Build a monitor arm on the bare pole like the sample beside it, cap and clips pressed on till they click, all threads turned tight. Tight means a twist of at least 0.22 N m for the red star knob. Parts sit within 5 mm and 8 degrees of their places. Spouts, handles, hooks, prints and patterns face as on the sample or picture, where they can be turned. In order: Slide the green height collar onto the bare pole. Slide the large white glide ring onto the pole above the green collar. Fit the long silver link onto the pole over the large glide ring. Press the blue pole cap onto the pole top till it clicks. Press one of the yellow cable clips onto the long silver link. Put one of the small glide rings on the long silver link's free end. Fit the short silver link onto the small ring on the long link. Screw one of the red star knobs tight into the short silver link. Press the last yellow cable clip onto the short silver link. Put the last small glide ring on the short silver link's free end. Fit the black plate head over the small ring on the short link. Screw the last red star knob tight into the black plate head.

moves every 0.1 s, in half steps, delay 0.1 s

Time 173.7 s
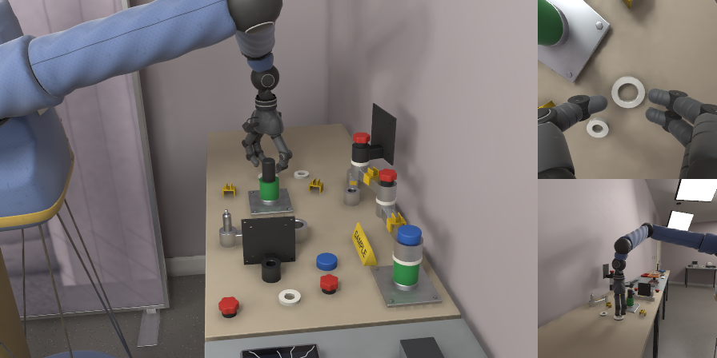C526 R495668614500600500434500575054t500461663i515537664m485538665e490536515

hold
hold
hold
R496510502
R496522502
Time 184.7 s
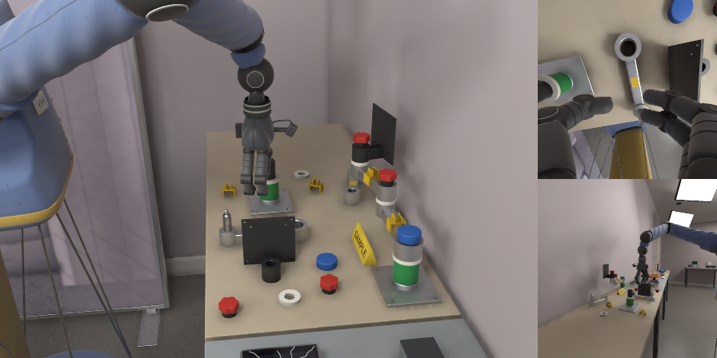C526 R491647533500600500495500400038t500469658i515530660m485530660e464519437

R494544484500466498500
R496536494
R498518500
R498504502500500500500
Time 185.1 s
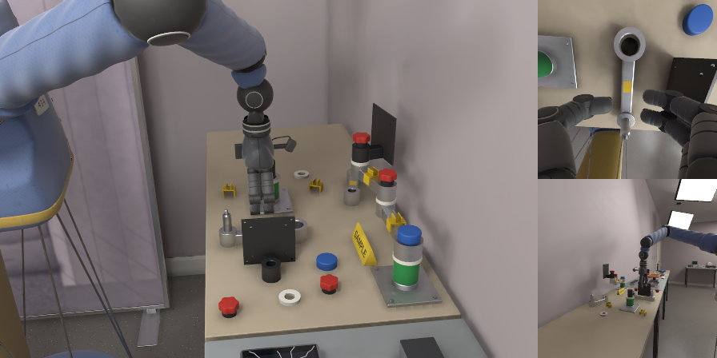C526 R491655531500600500510500400038t500469658i515530660m485530660e465523435

hold
hold
R498514502
R498534502
R496550502498498500500e522558494
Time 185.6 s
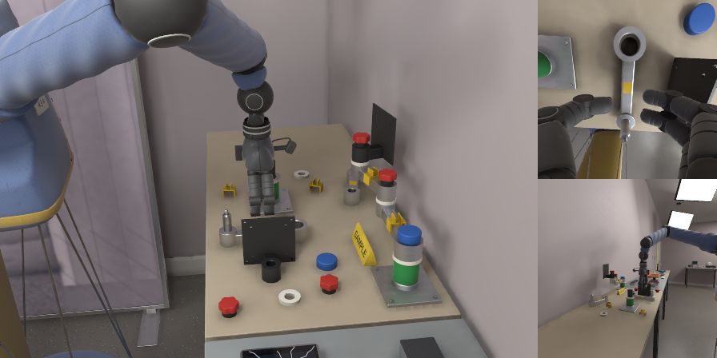C526 R491657531500600500510500401038t500469658i515530660m485530660e466526435

R496558502e524570492
R496564500500498500500e520560496
R496560502t500503500i500496500m500496500
R496546502t500511500i500488500m500488500
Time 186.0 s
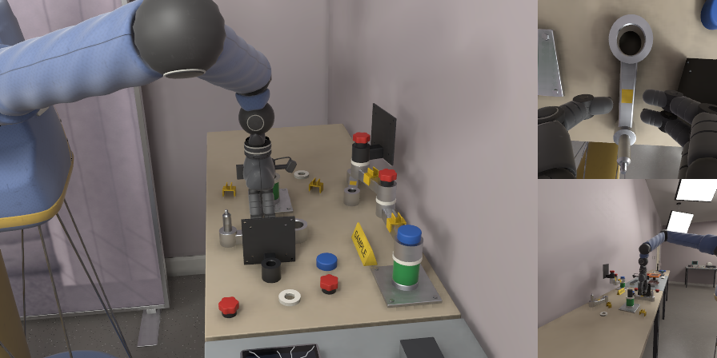C526 R491670531499600500511500401038t500469658i515530660m485530660e471537436

R496532502t500505500i500496500m500496500
R498516502t500504498i500496498m500496498
Rt500510494i500492495m500492495
Rt500518490i500485492m500485492
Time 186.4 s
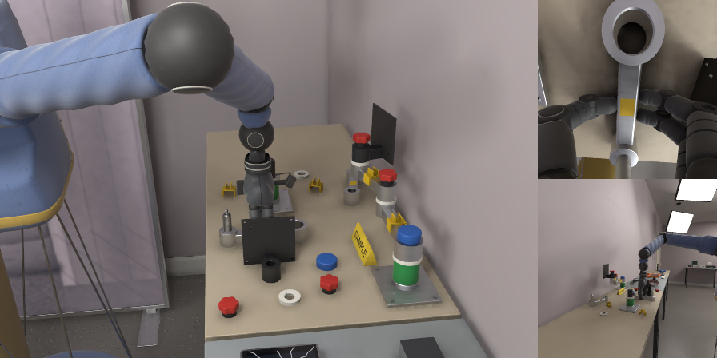C526 R490676531499600500512500401024t500476658i515523659m485523659e472540436

Rt500517490i500485493m500485493
Rt500518490i500484493m500484493
hold
Rm500484493
Ri500484493
R498494502t500517491i500485494m500485494
R498480502
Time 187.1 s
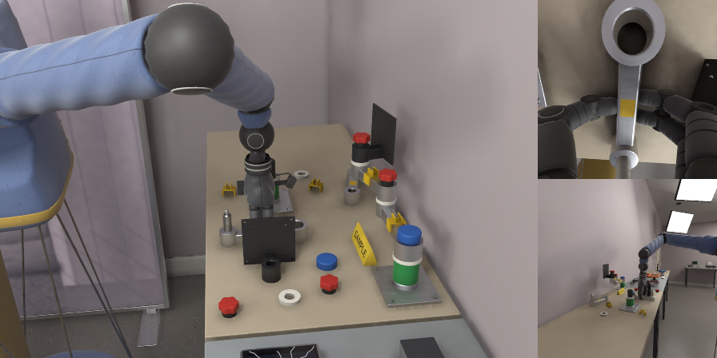C526 R491676531500600500512500401020t500478657i515521659m485521659e472540436

R498460504t500516492i500486494m500486494
R498432510t500515492i500487494
R496410520500504500500t500514493m500487494e484452500
R497404538500520500500t500513493i500488494m500488494e492446520
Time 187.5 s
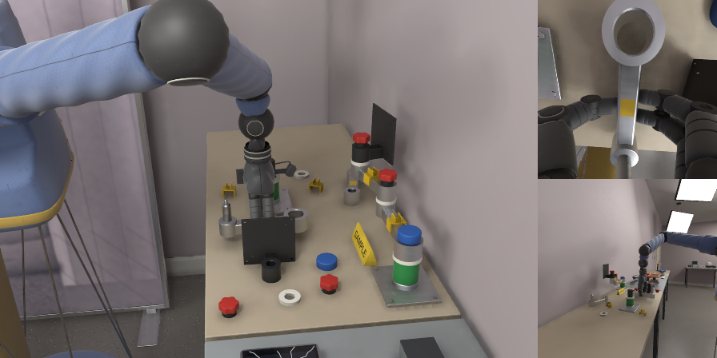C526 R491664532500600500511500401020t500478657i515521659m485521660e470534436

R501410556500540500500i500489495e503454540
R503424574498556500500t500512494m500489495e517466556
R503436586500566502500e523474568
R503448592500568502500e527478574
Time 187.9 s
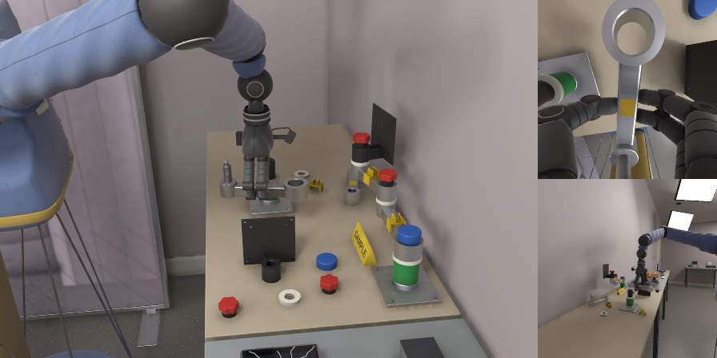C526 R491649547500600500474500404020t500478658i515521660m485521660e472525447

R503454594500570500500e527482576
R501458596500570500500t500511494i500490495e525484576
R501456598502568500500e523488578
R503456596502568500500e519484580
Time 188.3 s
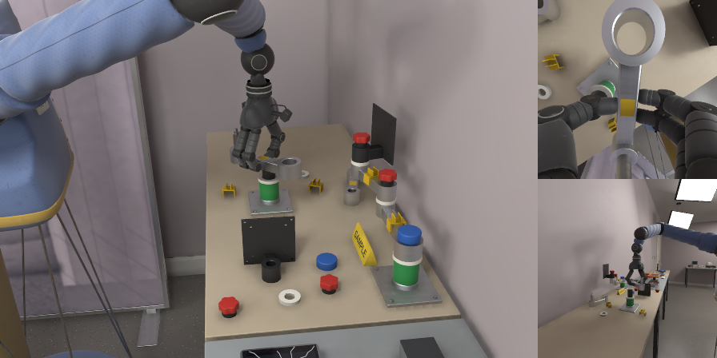C526 R492641566500600500430500428020t500478658i515521660m485521660e478520465

R503456596500570500500e507460588
R503456596500570500500e503460588
R501460594502566500500e505478580
R501478582502554500500
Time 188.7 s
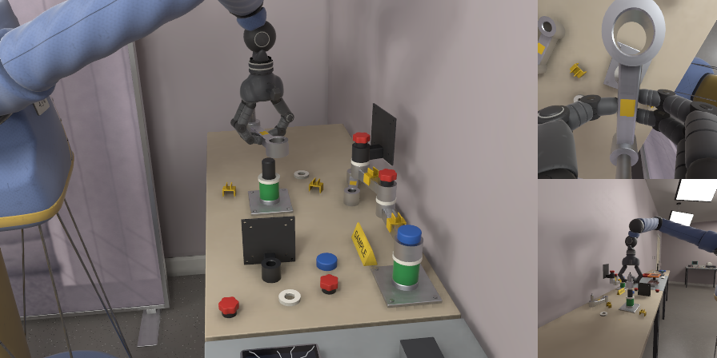C526 R493633586500600500404500471020t500478658i515521660m485521660e479513484

R501500568502540500500
R499526546500522500500
R500542528500508500500
R498538512
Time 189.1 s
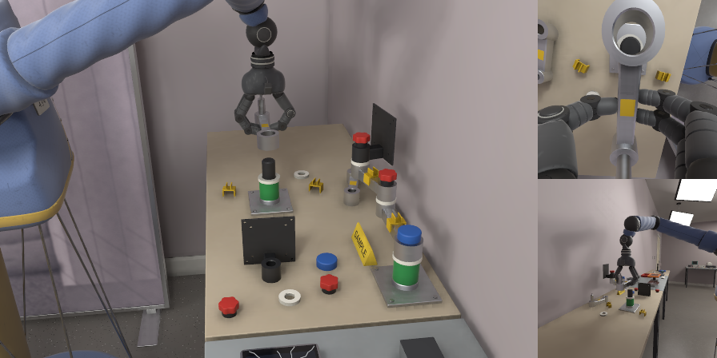C526 R494638597499600499401499490020t500478658i515521660m485521660e483518494

R498524504
R496508502502500498500
hold
hold
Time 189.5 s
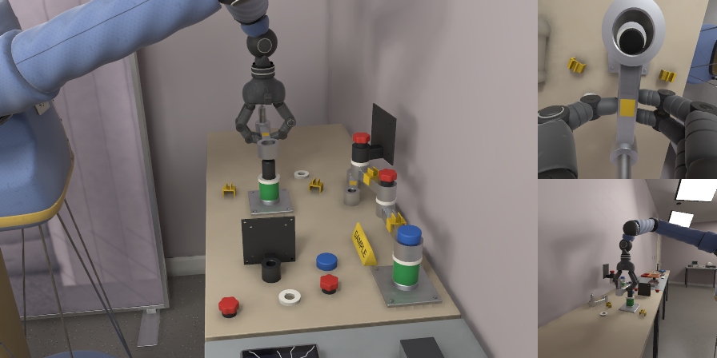C526 R494642597500600500401500490020t500478658i515521660m485521660e484521494

hold
R498498502502500502500
R496502502506500504500
R496504502506500502500
R498506502
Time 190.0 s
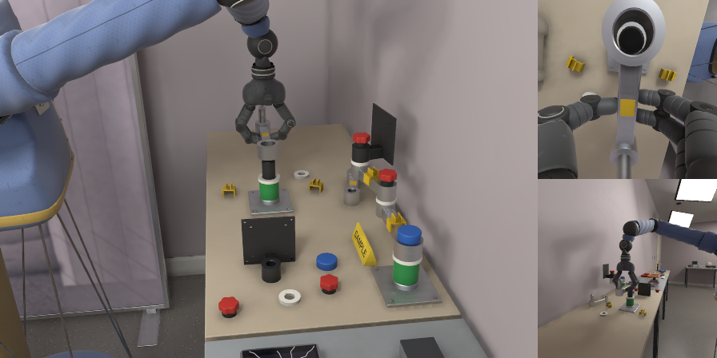C526 R493643598498600503401499490020t500478658i515521660m485521660e484523492

R496506504502500500500
R496506504
R498506502
R498506500
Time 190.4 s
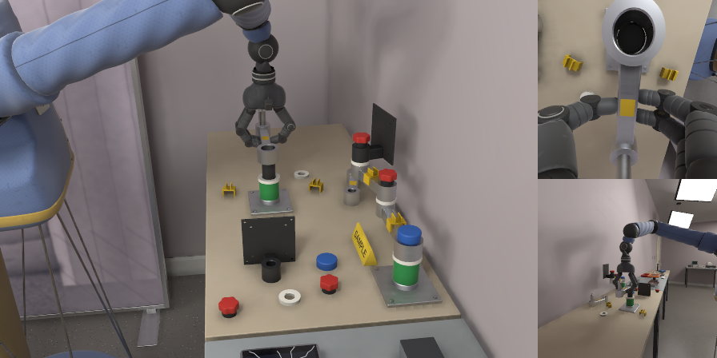C526 R493645598498600504401499490020t500478658i515521660m485521660e485524492

R498506500
R498506502
R498508502
R496508502502500500500
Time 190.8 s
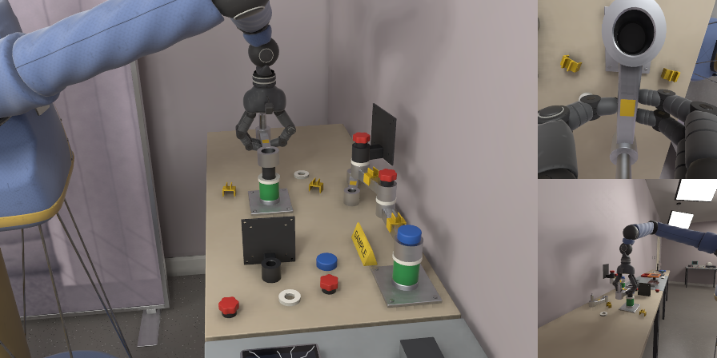C526 R494647598498600504401499490020t500478658i515521660m485521660e486526492

R496506500
R498506500
R498506502
R498506502
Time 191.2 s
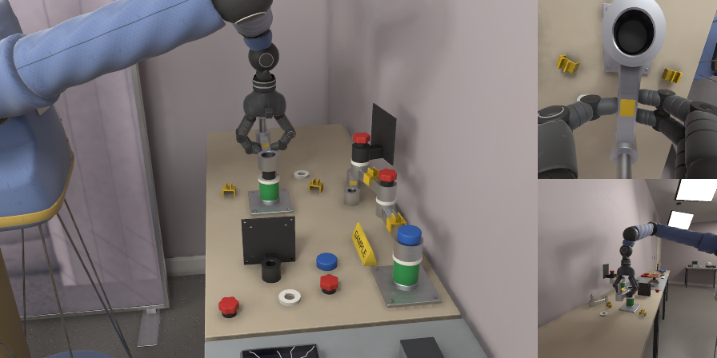C526 R494650598498600505401499490020t500478658i515521660m485521660e487528491

R498506502502500500500
R498506502
R498508500
R498508502
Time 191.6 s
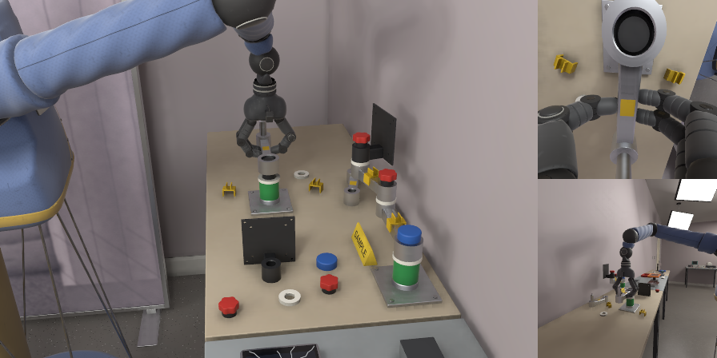C526 R494652598498600505401498490020t500478658i515521660m485521660e487530491

R498506502
R498506502502500500500
R496506500
R496506500
